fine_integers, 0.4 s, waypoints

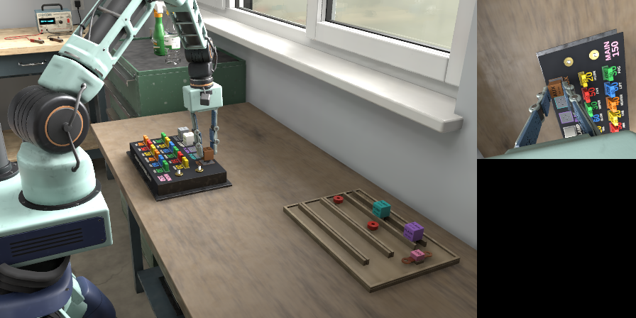R 453 323 88, 3 -4 -100, -100 1 -3, 29. Base. Camera -14 -897 645, 38 83 -41, 91 -42 0
45345,32348,8847,22082,-22238,834,2877,0,0,0

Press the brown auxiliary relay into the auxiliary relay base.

45302,32378,8196,22092,-22241,832,0,-1,-4,0
